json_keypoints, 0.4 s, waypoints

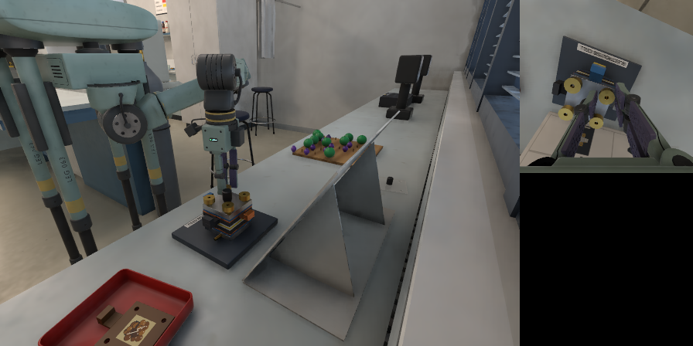R 578 26 111, 0 0 -100, -32 95 0, 29. Base. Camera 953 -372 386, -52 75 -42, 82 57 -1
{"arm": {"points": [578.8, 25.9, 230.9, 586.4, 2.4, 110.9, 570.5, 49.1, 110.9]}, "base": [0.0, 0.0, 0.000]}

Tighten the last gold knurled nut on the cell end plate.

{"arm": {"points": [579.4, 27.2, 231.7, 602.2, 19.2, 111.6, 554.9, 33.3, 111.9]}, "base": [-0.2, -0.2, 0.000]}
